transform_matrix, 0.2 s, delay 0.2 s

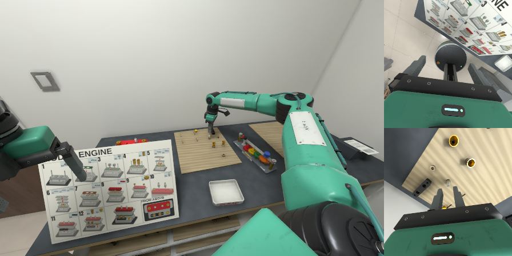R 659 -523 89, 1 1 -100, -57 82 1, 27. L 411 122 317, 0 0 -100, 0 -100 0, 110. Base. Head -32 33. Camera 131 -49 558, 71 -44 -55, -53 -85 0
right matrix: -0.824 -0.567 0.010 0.659 -0.567 0.824 0.015 -0.523 -0.017 0.006 -1.000 0.089; gripper: 0.027
left matrix: 1.000 0.000 -0.001 0.411 0.000 -1.000 0.002 0.122 -0.001 -0.002 -1.000 0.317; gripper: 0.110
base: 0.000 0.000 0.000
head: -0.560 0.576

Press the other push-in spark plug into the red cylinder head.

right matrix: -0.824 -0.567 0.000 0.659 -0.567 0.824 0.001 -0.521 -0.001 0.001 -1.000 0.064
left matrix: 1.000 0.000 -0.001 0.411 0.000 -1.000 0.001 0.122 -0.001 -0.001 -1.000 0.317
